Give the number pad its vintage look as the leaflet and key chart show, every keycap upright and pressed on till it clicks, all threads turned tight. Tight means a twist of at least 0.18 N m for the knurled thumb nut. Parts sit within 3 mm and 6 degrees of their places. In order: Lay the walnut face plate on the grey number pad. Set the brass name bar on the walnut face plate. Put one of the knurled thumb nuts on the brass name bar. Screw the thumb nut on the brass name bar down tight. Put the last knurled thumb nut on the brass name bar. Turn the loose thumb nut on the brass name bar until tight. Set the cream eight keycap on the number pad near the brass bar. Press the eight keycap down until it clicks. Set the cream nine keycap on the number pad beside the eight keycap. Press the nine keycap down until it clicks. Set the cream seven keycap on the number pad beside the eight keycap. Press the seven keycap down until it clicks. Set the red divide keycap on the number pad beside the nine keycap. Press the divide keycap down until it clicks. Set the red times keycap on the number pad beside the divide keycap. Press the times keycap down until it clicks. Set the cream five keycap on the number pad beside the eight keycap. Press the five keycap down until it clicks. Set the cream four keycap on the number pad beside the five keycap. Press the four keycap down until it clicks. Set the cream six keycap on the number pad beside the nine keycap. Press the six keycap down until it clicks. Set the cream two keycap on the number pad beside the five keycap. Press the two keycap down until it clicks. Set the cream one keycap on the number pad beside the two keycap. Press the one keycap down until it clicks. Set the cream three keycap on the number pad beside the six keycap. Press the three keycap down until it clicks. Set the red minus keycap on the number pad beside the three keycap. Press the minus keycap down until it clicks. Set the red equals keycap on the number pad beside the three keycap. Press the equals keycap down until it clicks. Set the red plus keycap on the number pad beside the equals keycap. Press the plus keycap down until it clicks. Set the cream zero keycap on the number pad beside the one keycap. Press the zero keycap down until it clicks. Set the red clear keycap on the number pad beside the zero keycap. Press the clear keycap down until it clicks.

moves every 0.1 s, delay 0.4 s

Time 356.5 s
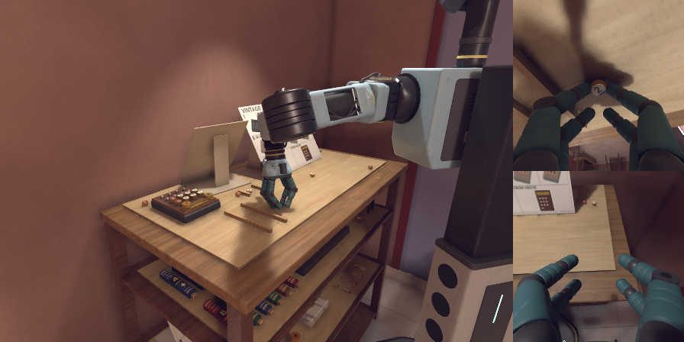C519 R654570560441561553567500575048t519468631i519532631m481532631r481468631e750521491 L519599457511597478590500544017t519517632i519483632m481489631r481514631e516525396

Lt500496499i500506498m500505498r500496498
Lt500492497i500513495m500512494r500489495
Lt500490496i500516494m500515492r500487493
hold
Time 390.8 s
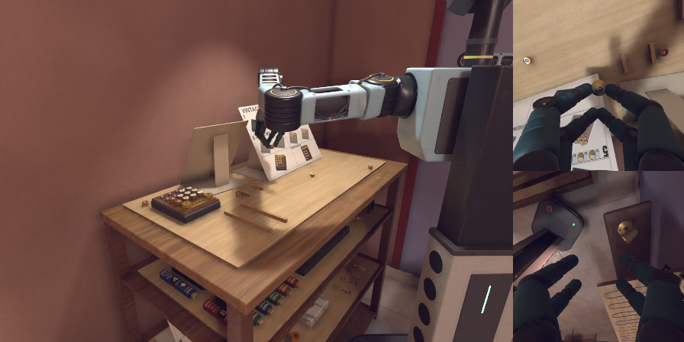C519 R700552538509599488581500559048t519468631i519532631m481532631r481468631e754501496 L510566509502600502414502448013t518515630i519485631m481494631r481504631e518527434

L435505436498484505500e508496488
L433510440499480506500e504499494
L431514445500476508500e498501502
L428521454501469510500e494503510
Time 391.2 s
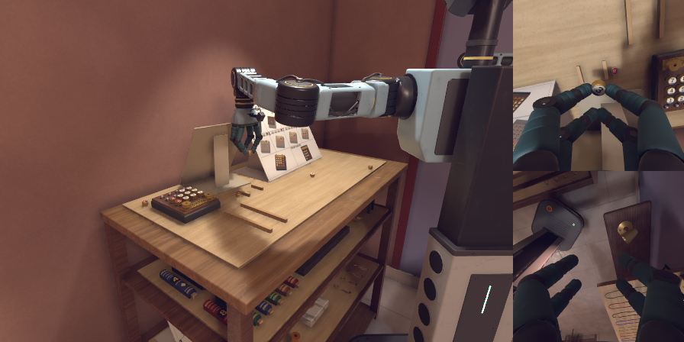C519 R700552538509599488581500559048t519468631i519532631m481532631r481468631e754501496 L490566488501600499423500436013t518515630i519485631m481494631r481504631e524521421

L426528464503463513500e487506519
Re500501500 L429535479505457515500e484510527
L434538491507455516500e484512531
L449535500507461515500e486512528
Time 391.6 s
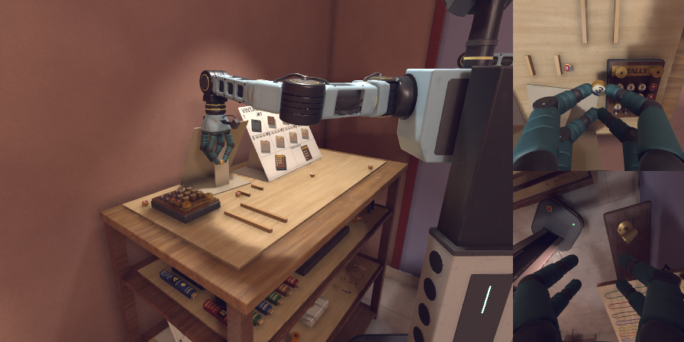C519 R700552538509599488581500559048t519468631i519532631m481532631r481468631e754501496 L468569469497600497438496422013t518515630i519485631m481494631r481504631e526521418

L465528504506470512500e491510521
L481516504504482508500
hold
L497502500
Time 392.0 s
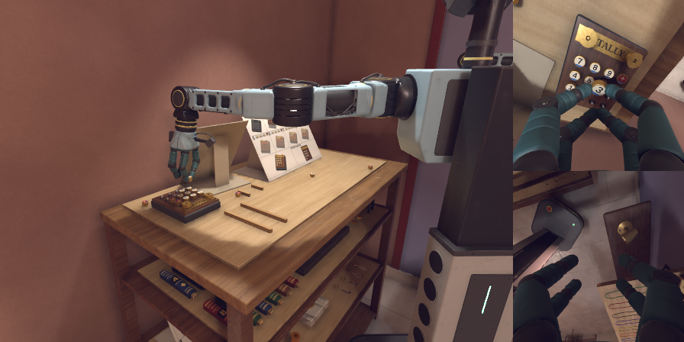C519 R700552538509599488581500559048t519468631i519532631m481532631r481468631e754502496 L444579460485599499478495402013t518515630i519485631m481494631r481504631e521523427

hold
hold
hold
hold
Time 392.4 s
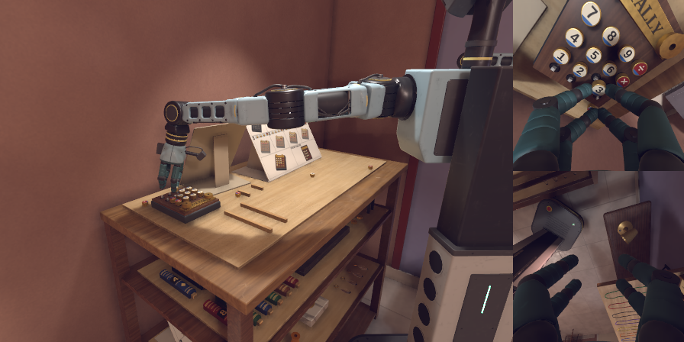C519 R700552538509599488581500559048t519468631i519532631m481532631r481468631e754502496 L435587461476597499505500400013t518515630i519485631m481494631r481504631e518526432

hold
L502499500
hold
L502499500
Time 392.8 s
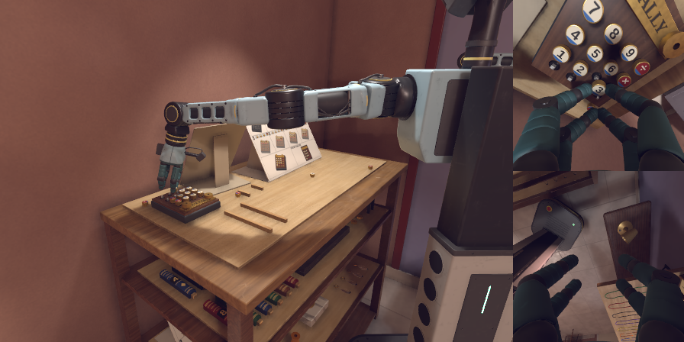C519 R700552538509599488581500559048t519468631i519532631m481532631r481468631e754502496 L434587462475597499506500400013t518515630i519485631m481494631r481504631e518526432

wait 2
L501500500500504500500
L500502501500507500500
L500503502500507500500
L500504501
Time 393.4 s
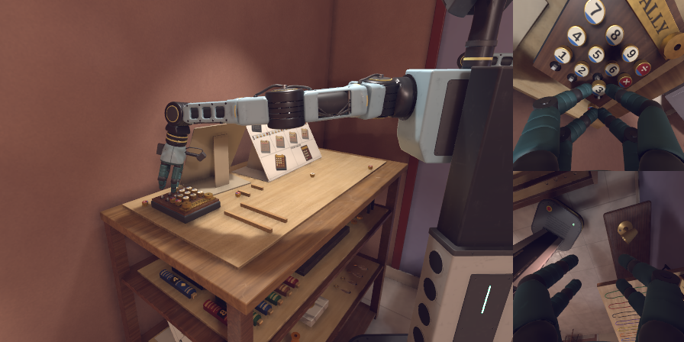C519 R700552538509599488581500559048t519468631i519532631m481532631r481468631e754502496 L435587462475597499506500400013t518515630i519485631m481494631r481504631e518526432

L500505500
L501505499
L501506499
L501506499
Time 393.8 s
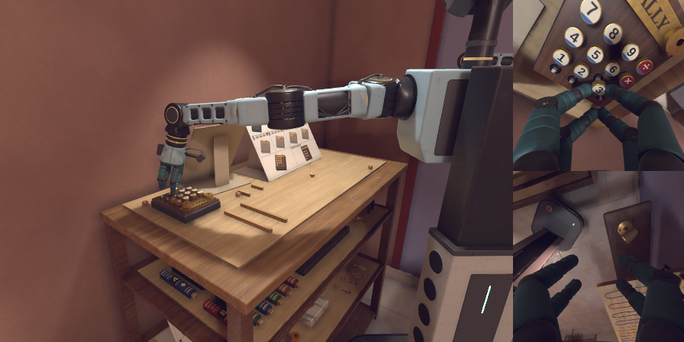C519 R700552538509599488581500559048t519468631i519532631m481532631r481468631e754502496 L435588463475597500500500400013t518515630i519485631m481494631r481504631e518526432

L501505499
hold
hold
hold
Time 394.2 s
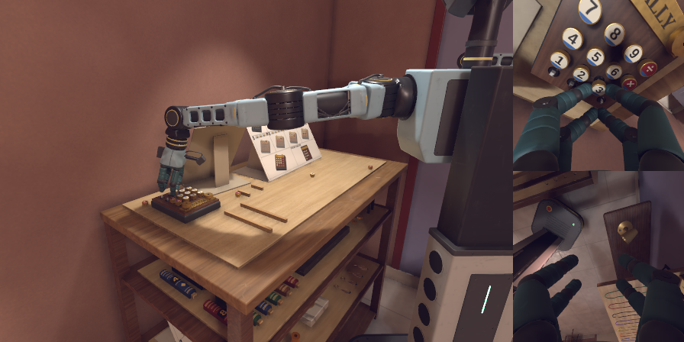C519 R700552538509599488581500559048t519468631i519532631m481532631r481468631e754502496 L434590463475597500499500400013t518515630i519485631m481494631r481504631e518527433

Lt500492497i500514494m500515492r500485492
L501498499t500497499i500505498m500505498r500495498
Lt500501500i500499500m500499500r500501500
L501497499t500503500i500497500m500497500r500503500
L501496499t500505500i500495500m500495500r500505500
L501493499t500510500i500491500m500486499r500516499
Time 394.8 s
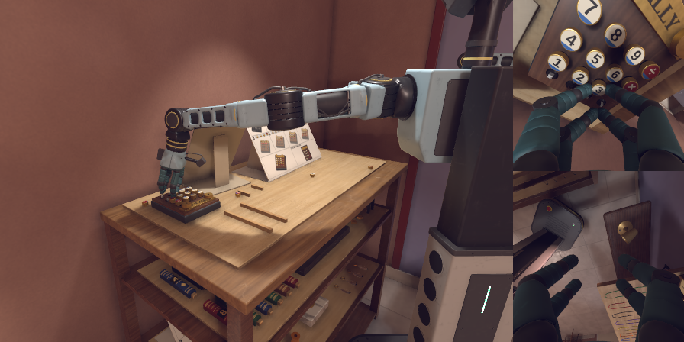C519 R700552538509599488581500559048t519468631i519532631m481532631r481468631e754502496 L434591463475597500499500400013t518515630i519485631m481494631r481504631e518527433

L501489500t500507500i500493500
L501487503t500501501i500498501m500490500
L501489508i500501500
L501492513r500502500
L500496514
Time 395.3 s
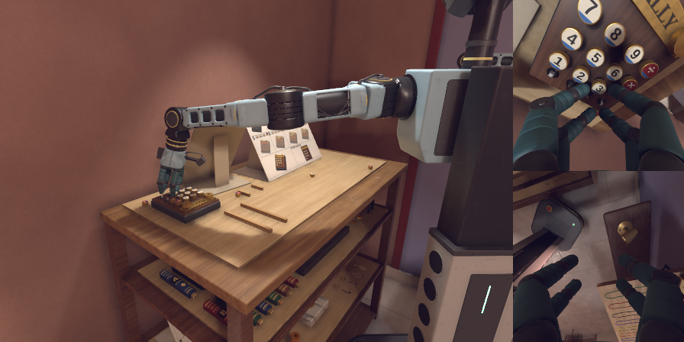C519 R700552538509599488581500559048t519468631i519532631m481532631r481468631e754502496 L434590463475597500499500400024t518521630i519480631m481488631r481510632e518527433

L500499513
L501501508
L501504503
L500513500
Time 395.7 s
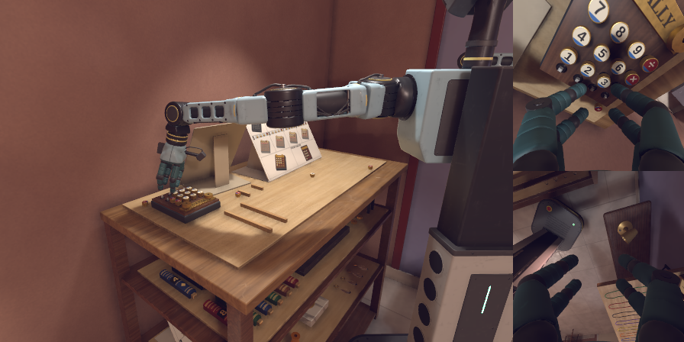C519 R700552538509599488581500559048t519468631i519532631m481532631r481468631e754502496 L434587465475597500499500400028t518522631i519478631m481479631r481522631e518525434

L499521499
L499520500
L497515500t501502501
L497499501t501504502e502503495
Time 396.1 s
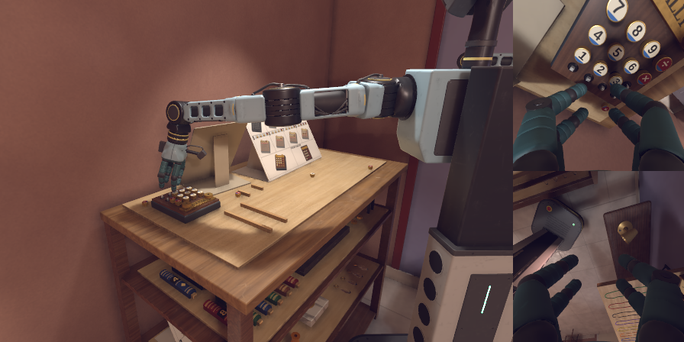C519 R700552538509599488581500559048t519468631i519532631m481532631r481468631e754502496 L434587468475597500499500400027t518522631i519478631m481478631r481522631e517525436

L497483501t502505502e503501490
L498480500t502504502e504498489
L501482498
Lt500499500
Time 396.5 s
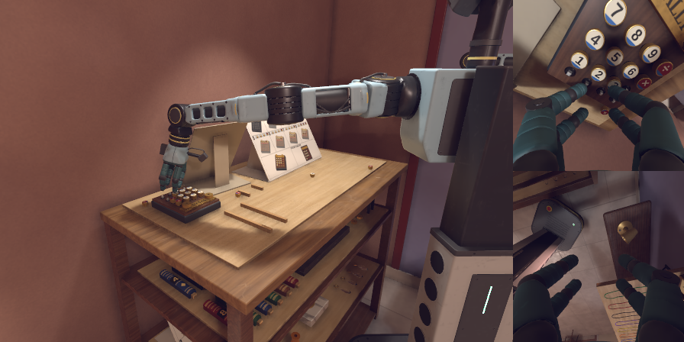C519 R702553538508599488581500559048t519468631i519532631m481532631r481468631e754502496 L435589468475597499499499400025t517519629i519478631m481478631r481522631e516526439

hold
hold
hold
hold
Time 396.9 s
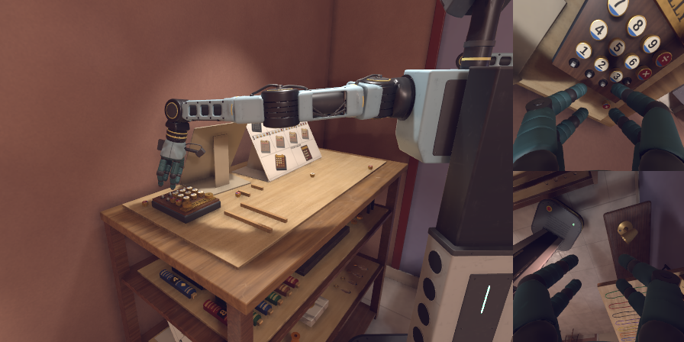C519 R699552538509599488581499559048t519468631i519532631m481532631r481468631e754502496 L433585469476597500499500400029t519524631i519478631m481478631r481522631e517525436

hold
L501499498
hold
hold
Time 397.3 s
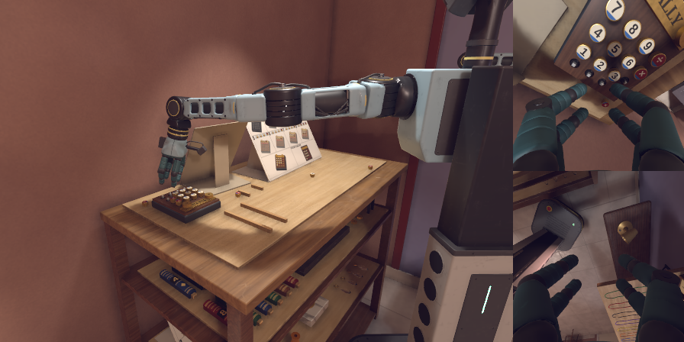C519 R700552538509599488581500559048t519468631i519532631m481532631r481468631e754502496 L434584469475597500499500400028t519522631i519478631m481478631r481522631e517525436

hold
R500500496 L507490492497506499500t500506500i500494500m500494500r500506500
R500500494 L515479484494513496500i500493500m500493500r500507500
R500500494 L531469475490527492500i500494500r500506500
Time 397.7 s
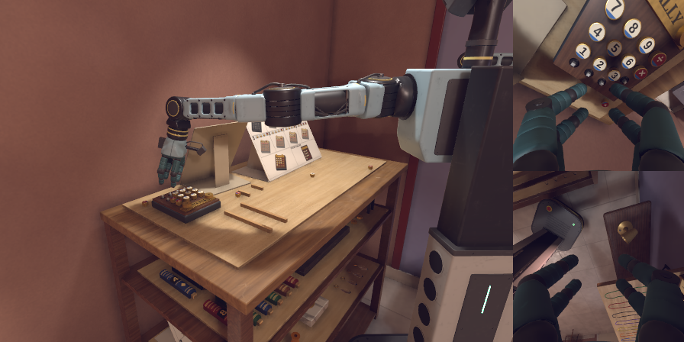C519 R700552538509599488581500559048t519468631i519532631m481532631r481468631e754502496 L434584468475597500499500400028t519522631i519478631m481478631r481522631e517525436

R501500495 L546465473487540488500
L558467481485552486500e517489465
L565472494485559485500e518489469
L569478510487562484500e514493477
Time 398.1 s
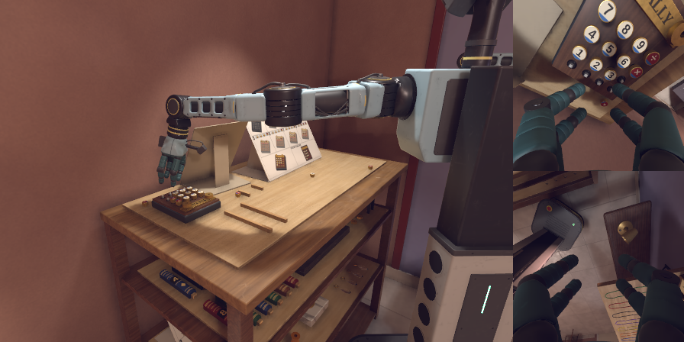C519 R700552538509599488581500559048t519468631i519532631m481532631r481468631e754502496 L436582467477597499493497400035t519526631i519475631m481475631r481526631e518524434

L571484522489563483500
L572488533491564483500
L573492539493564483500e502484499
L573494545495564483500e498480506
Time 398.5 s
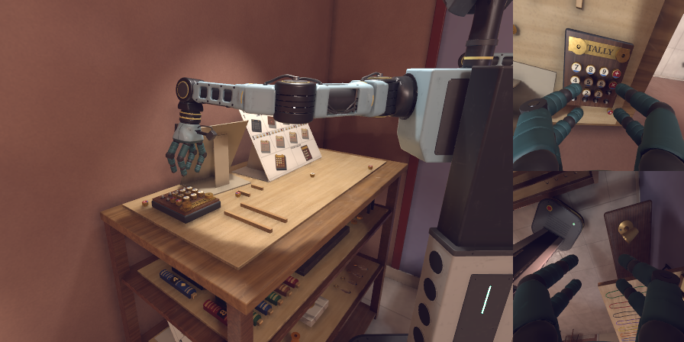C519 R700552536509599488581500559048t519468631i519532631m481532631r481468631e755502495 L449572460486599494452487413040t519528631i519472631m481472631r481528631e523520422

L574497549497564482500e493482514
L573499553499563482500e488493520
L572500555500563482500e484495528
L570501556502562482500e482496534
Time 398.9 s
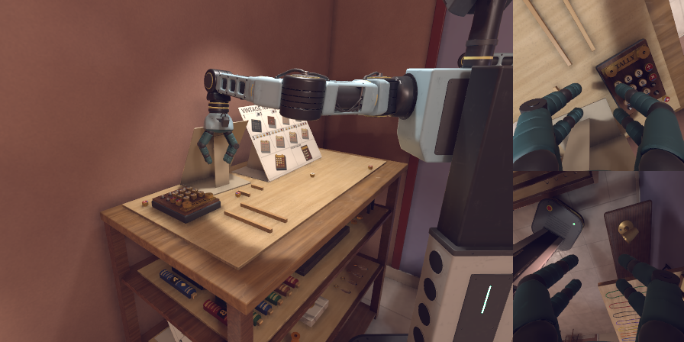C519 R700552537509599488581500559048t519468631i519532631m481532631r481468631e755502496 L472567468495599487406491467041t519528631i519472631m481471631r481529631e526517418

L570502556503561482500e480502542
R501500499 L570503557504560483500
L570503558505560483500
L569504558506561484500
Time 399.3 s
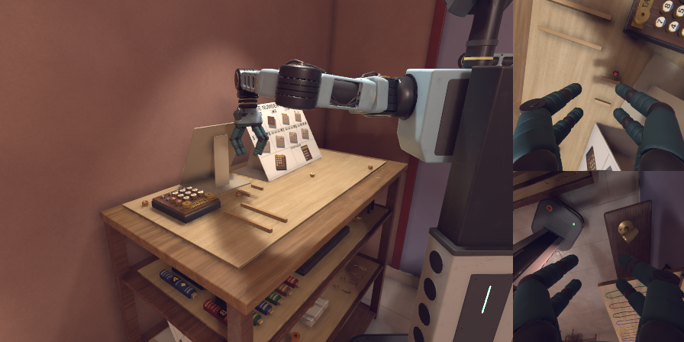C519 R700552537509599488581500559048t519468631i519532631m481532631r481468631e755502496 L498566486504598483411511545041t519528631i519472631m481471631r481529631e523513424

L569505558507561484500
L569507557509562485500
L568508555510562486500
L565511549511560488500
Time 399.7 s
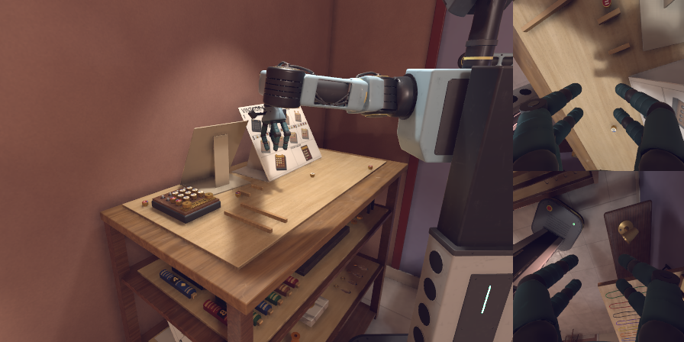C519 R700553537509599488581500559048t519468631i519532631m481532631r481468631e755502495 L520567504509598481463521590041t519528631i519472631m481471631r481529631e516514438

L558512540511557491500
L546512527510546495500e507509540
L532511515509535498500
L518507506507521500500
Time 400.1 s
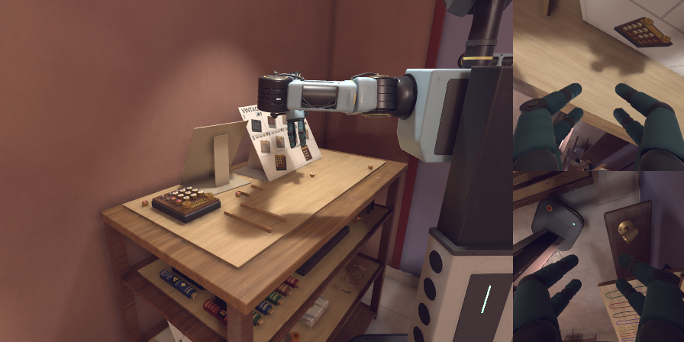C519 R700553537509599488581500559048t519468631i519532631m481532631r481468631e755502495 L542569523512597481533515593041t519528631i519472631m481471631r481529631e513520461

hold
L503501500
hold
hold
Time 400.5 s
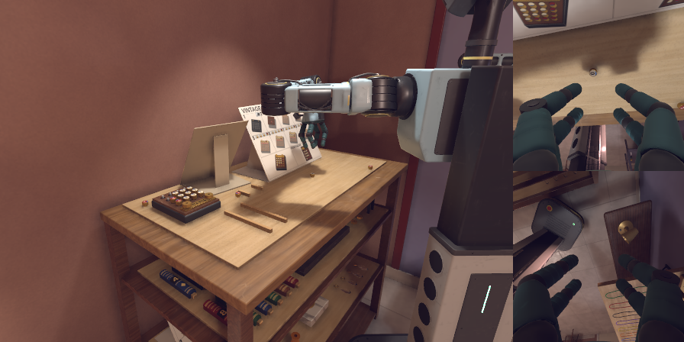C519 R700553537509599488581500559048t519468631i519532631m481532631r481468631e755502495 L557573534510598484575503566041t519528631i519472631m481471631r481529631e516524476

hold
B501499496
B506497485
B512495470
